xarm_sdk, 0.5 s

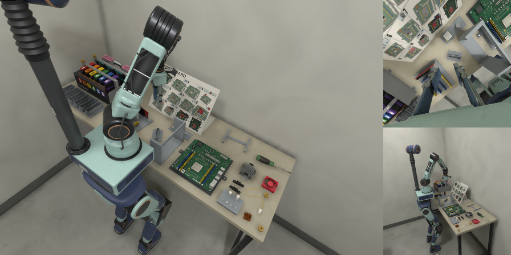R 374 108 246, -1 0 -100, -50 -87 0, 42. Base. Camera -312 -476 1009, 61 31 -73, 56 -83 11
arm.set_servo_cartesian([374.0, 108.3, 246.5, -180.0, 0.5, -29.7])
arm.set_gripper_position(262)
base.move(0.0, 0.0, 0.0)

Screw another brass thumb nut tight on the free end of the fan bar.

arm.set_servo_cartesian([351.2, 8.6, 246.6, -179.8, 0.4, -18.4])
arm.set_gripper_position(260)
base.move(0.0, -0.2, 0.0)
